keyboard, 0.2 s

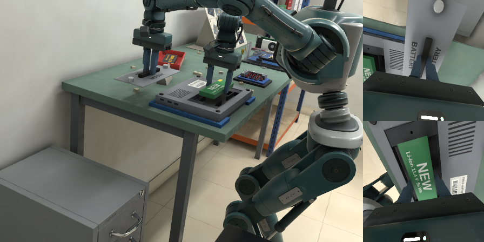R 168 396 1248, -1 100 -1, -89 0 46, 52. L -55 355 1208, 1 100 0, -89 0 45, 13. Base. Camera 461, 5 39 92, 99 -12 0

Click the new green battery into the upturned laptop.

R> f5 w1 x10 L> x13
